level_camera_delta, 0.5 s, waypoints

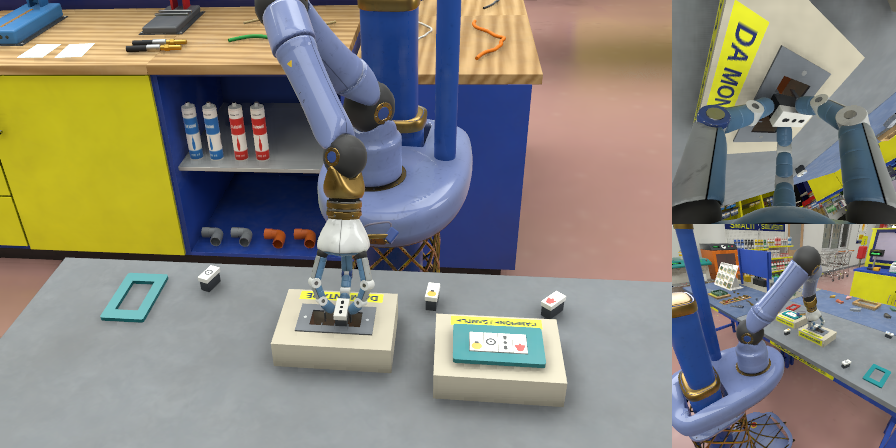R -32 770 970, -7 90 -42, -13 -43 -90, 27, tips 0 -21 145, 19 11 146, -19 11 146. Base. Camera 847, -3 53 85, 100 6 0

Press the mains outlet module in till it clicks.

R500465495516500497508t500495501i504502500m497501500 B500500500
